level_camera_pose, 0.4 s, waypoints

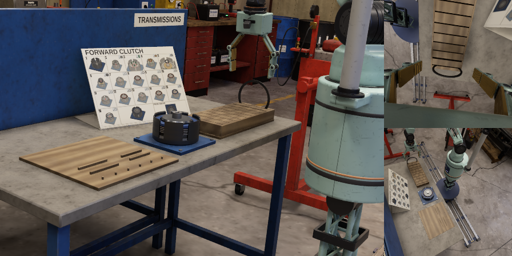R 266 352 2165, 5 100 7, -81 0 59, 163. Camera 535, 2 27 96, 100 -8 0
R567588791505600507419500559163

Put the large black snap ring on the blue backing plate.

R574590802500600500419500559163
